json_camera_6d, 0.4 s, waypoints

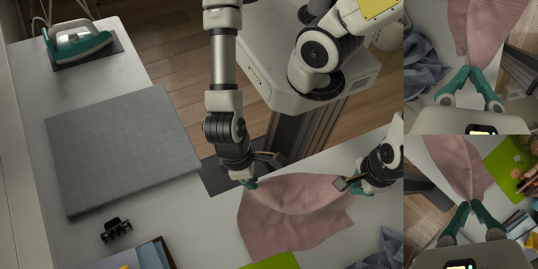R 111 104 832, 36 61 70, -12 78 -62, 2. L 343 115 825, -7 44 90, -8 -90 43, 0. Camera 956, 1 -57 -82
{"right": {"position": [0.111, 0.104, 0.832], "rotation": [0.926, -0.137, -0.351, -0.118, 0.778, -0.617], "gripper": 0.002}, "left": {"position": [0.343, 0.115, 0.825], "rotation": [-0.994, 0.044, -0.099, -0.082, -0.898, 0.432], "gripper": 0.000}}

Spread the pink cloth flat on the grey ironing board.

{"right": {"position": [0.035, 0.058, 0.796], "rotation": [0.930, 0.048, -0.365, -0.280, 0.737, -0.615], "gripper": 0.006}, "left": {"position": [0.268, 0.103, 0.765], "rotation": [-0.993, -0.116, 0.019, 0.112, -0.882, 0.457], "gripper": 0.000}}
